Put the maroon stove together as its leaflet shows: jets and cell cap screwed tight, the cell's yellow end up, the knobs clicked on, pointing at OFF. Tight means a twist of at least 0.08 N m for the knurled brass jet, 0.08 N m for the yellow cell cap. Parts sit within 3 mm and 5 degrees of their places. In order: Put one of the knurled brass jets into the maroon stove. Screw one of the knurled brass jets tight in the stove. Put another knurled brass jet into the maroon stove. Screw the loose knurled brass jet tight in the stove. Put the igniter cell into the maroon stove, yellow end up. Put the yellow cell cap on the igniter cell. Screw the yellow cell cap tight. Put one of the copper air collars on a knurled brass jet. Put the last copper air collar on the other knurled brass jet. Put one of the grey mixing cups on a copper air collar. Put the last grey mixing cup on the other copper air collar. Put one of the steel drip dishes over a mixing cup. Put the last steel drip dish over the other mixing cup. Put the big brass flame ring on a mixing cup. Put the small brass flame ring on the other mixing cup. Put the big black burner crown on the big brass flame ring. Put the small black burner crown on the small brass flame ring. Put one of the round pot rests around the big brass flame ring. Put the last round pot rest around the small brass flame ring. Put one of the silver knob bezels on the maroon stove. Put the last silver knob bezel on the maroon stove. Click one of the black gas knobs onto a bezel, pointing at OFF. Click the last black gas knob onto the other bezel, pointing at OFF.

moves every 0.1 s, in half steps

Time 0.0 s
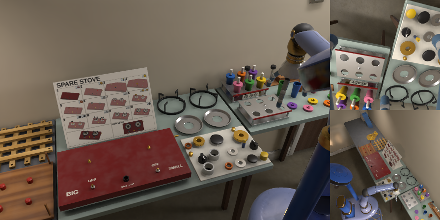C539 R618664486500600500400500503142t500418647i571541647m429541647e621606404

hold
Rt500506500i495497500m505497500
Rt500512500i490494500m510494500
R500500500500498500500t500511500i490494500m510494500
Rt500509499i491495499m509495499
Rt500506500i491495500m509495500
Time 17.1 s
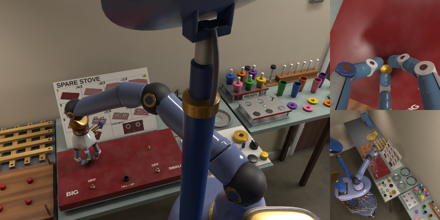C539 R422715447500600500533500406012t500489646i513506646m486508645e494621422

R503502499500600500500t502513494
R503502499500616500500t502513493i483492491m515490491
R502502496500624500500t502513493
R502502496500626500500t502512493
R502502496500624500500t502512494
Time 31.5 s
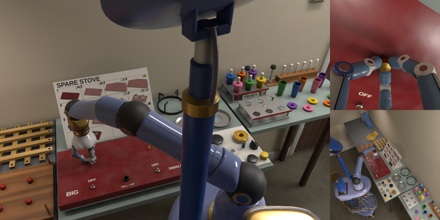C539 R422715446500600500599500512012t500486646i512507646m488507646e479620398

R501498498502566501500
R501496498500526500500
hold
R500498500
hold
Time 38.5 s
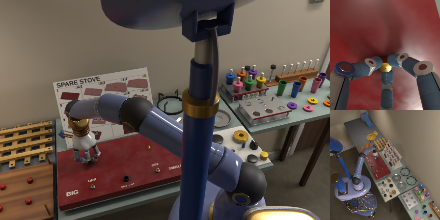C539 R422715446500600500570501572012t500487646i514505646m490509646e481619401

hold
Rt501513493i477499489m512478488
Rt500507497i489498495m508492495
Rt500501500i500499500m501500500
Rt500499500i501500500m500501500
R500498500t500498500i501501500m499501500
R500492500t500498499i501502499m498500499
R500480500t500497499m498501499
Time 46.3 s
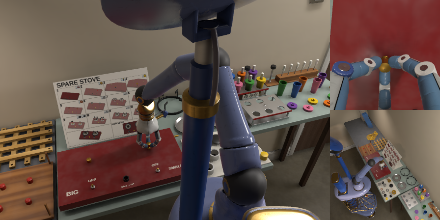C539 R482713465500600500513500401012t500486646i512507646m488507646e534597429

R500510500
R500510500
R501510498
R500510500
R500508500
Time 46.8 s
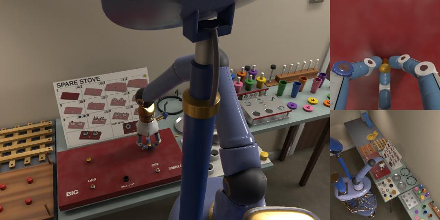C539 R482715465500600501513501401012t500486646i512507646m488506646e533598430

R500500500
hold
hold
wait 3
R500500500500528500500
R500500500499560502500t500512494i486491492m515491491
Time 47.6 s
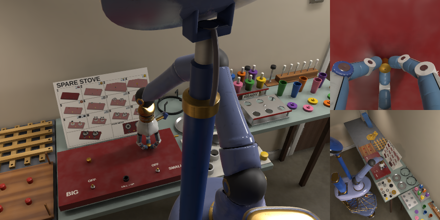C539 R482714465500600500506500400012t500486646i512507646m488507646e532597430

R500502500499592502500i485491491m516491490
R500502500500612500500t500513494i484491491
R500500500500622500500
R500500500500624500500m514490491
R501502498500624500500
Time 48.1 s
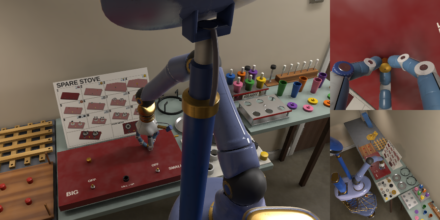C539 R482714465500600500421500439012t500486646i513506646m489507646e526595425

R501502498500622500500
R500500500500622500500
R500500500500624500500
R501502498500624500500
R501502498500622500500e463500476
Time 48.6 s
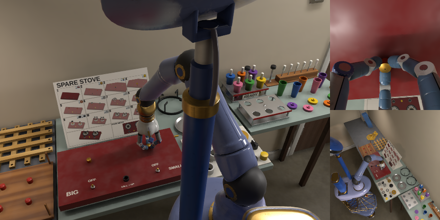C539 R482715465500600500410500544012t500486646i513506646m488507646e518594419

R501502498500622500500t500513493i483493491m514489491
R500502500500622500500
R500502500500624500500
R500502500498624499500
R501502498498622499500
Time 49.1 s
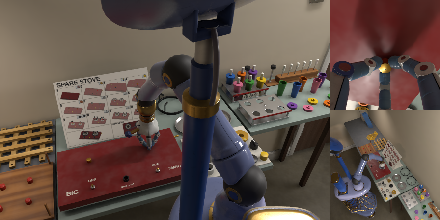C539 R482715465500600500500500600012t500487646i512507646m488507646e509595413

R501502498500622500500
R501502498501624498500
R501502498501624498500
R501502498500622500500e462516473
R501502498500622500500
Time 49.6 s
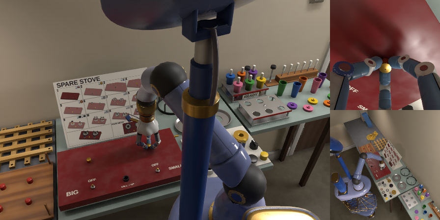C539 R482714465500600500590500545012t500487646i512507646m488507646e501597407

R501502498498622499500
R501502498499612497500
R501502498499572497500
R501502498500528500500
hold
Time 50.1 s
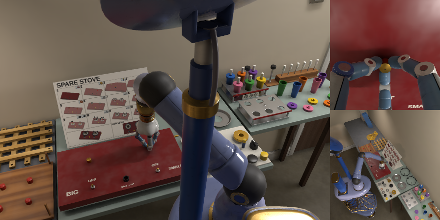C539 R482714465500600500595500470012t500486646i512507646m488507646e495600403

hold
R501502498498496499500t500509495i488493493m512493493
R501502498498490499500t500503499i496498498m504497498
R501500498500468500500t500499500i500501500m499500500
R501500498500440500500t500499500i501501500m499501500
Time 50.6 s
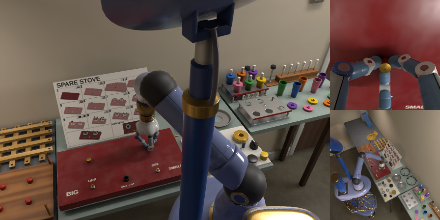C539 R482714465500600500598500479014t500485646i513508646m487507646e496600403

R501500498500408500500t500499500i501501500m498501500
R500498500502388501500t500498500i502500500m498502500
R502498501501378503500t500495500i504501500m495503500
R501498503499376502500i505501500
R499498502500376500500
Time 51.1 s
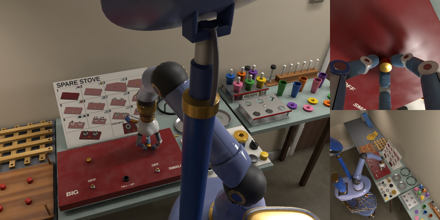C539 R482714465500600500572500569024t500480646i517510646m483509646e504596409

R499498502500378500500t500498500i502501500m498502500
R500498500500378500500
R500498500500376500500
R500498500499376502500
R500500500499378502500
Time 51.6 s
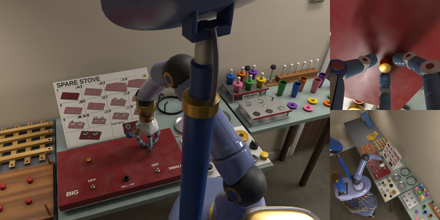C539 R482714465500600500470500595028t500478646i519511647m481511646e512594414

R502500501500378500500e526498519
R500500500500378500500
R500500500500378500500
R502500501500376500500
R501500498498376499500
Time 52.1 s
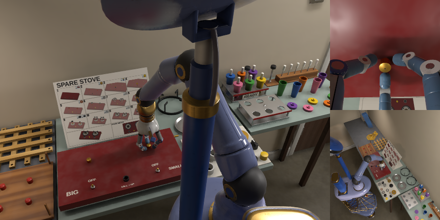C539 R482714465500600501401500515028t500478646i519511647m481511646e520594420

R501500498498378499500
R500500500500378500500
R500498500500380500500t500502500i498499500m501499500
R500498500500392500500t500504500i496498500m503498500
R500500500500412500500i496498500
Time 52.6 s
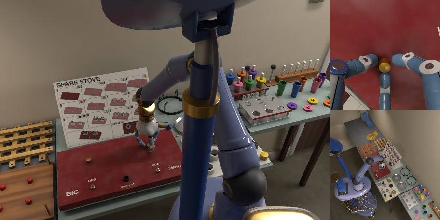C539 R482714465500600500439500420025t500480646i518510647m482511646e528595426

R500500500500446500500t500504500i496498500m503498500
R500500500500482500500t500504500i496498500m503498500
R500500500500524500500t500504500i496498500m503498500
R500500500500560500500t500504500i496497500m503498500
R500500500500592500500t500499500i499500500m504498500e472490480
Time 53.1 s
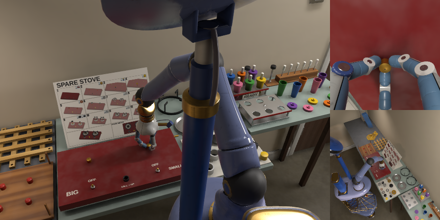C539 R482714465500600500443500418016t500485647i514507647m486508646e528596426

R500500500500612500500t500503498i495498497m503498498
R500500500500620500500t500509496i488495493m510494494
R500500500502622501500t500514493i482491489m515490490
R500498500502624501500t500514493m515489490
R500498500500624500500m514489491
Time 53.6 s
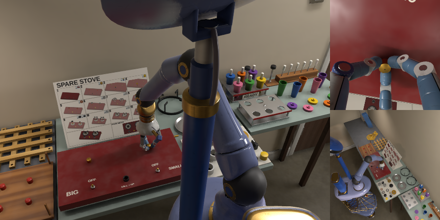C539 R482715465500600500401500510012t500486646i512506646m488508646e520594421

R500498500500622500500
R502498501500622500500
R502498501500624500500
R502498501500624500500e464504474
R503498499500624500500
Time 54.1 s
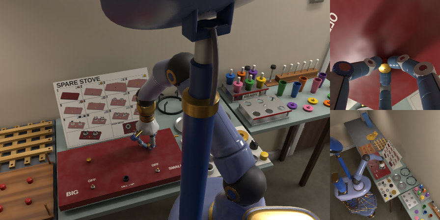C539 R482715465500600500465500594012t500486646i512506646m488508645e512594415

R501498498500622500500
R501498498500622500500
R503498499499622497500
R503498499499622497500m513488491
R501498498501622498500
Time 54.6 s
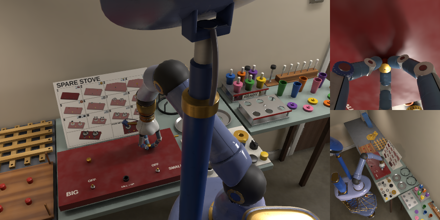C539 R482715465500600499568500573012t500486646i512506646m488508646e504596409

R501498498500624500500
R501498498500622500500
R501498498499622497500
R502498496499622497500e462520473
R501498498501624498500
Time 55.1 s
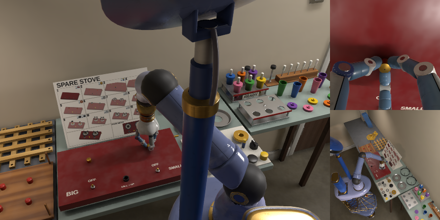C539 R482714465500600500596500471012t500486646i512507646m488507646e495600403

R501498498501616498500
R501498498500580500500
R501498498500538500500
R501498498500512500500t500511495i486493493m511490493
Rt500512494i485492491m513490491
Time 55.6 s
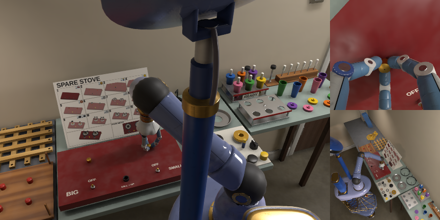C539 R482714465500600500562501422012t500486646i512507646m487507646e491603400

Rt500513493i484492490m514489490
Rm514489491
Rt500510495i488494493m511492493
R499498497500498500500t500503498i496498498m504497498
R498498499500492500500t500499500i501500500m499500500
R500498500500468500500t500499500i501501500m499501500
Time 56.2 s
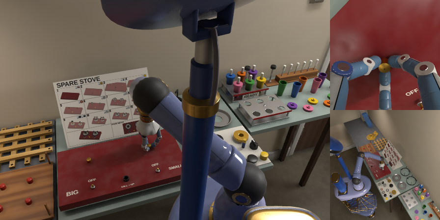C539 R482714465500600500566500425015t500484646i513507646m487507646e491603400

R500498500500440500500t500499500i501501500m498501500
R500498500500410500500t500498500i501501500m498501500
R500498500500390500500t500495500i505502500m496502500
R500498500499380502500i506503500m496502500
R500498500499376502500i504502500
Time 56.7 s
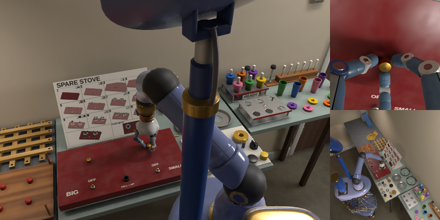C539 R482714465500600500600500505025t500479646i518510646m482510646e497599404

R500498500499376502500m498502501e529486518
R500498500500376500500
R500498500502378501500
R502500501499378502500
R502500501499376502500
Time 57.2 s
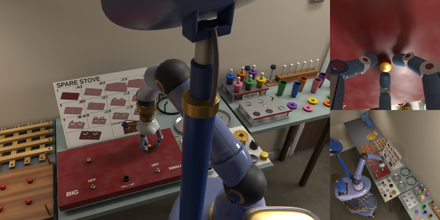C539 R482714465500600500539500592027t500478646i519511647m481511647e505596410

R500500500500378500500
R500498500500378500500
R500498500500378500500
R500500500499376502500
R501500498500378500500
